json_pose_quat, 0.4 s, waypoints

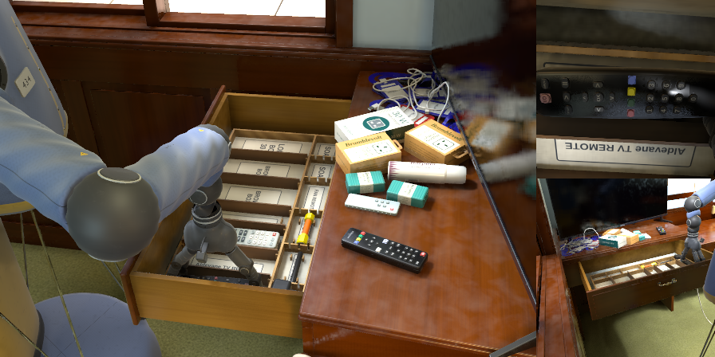R 509 -301 724, 0 0 -100, -95 31 0, 152, tips 0 -91 177, 15 102 171, -15 87 179. Base. Camera 589 -1397 1823, 4 79 -61, 99 -9 -7
{"arm": {"position": [0.509, -0.301, 0.724], "rotation": [0.001, -0.587, 0.810, 0.001], "gripper": 0.152, "thumb": [0.000, -0.091, 0.177], "index": [0.015, 0.102, 0.171], "middle": [-0.015, 0.087, 0.179]}, "base": [0.000, 0.000, 0.000]}

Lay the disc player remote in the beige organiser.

{"arm": {"position": [0.509, -0.301, 0.714], "rotation": [0.003, -0.587, 0.810, 0.004], "gripper": 0.148, "thumb": [0.000, -0.076, 0.182], "index": [0.015, 0.079, 0.181], "middle": [-0.015, 0.088, 0.179]}}
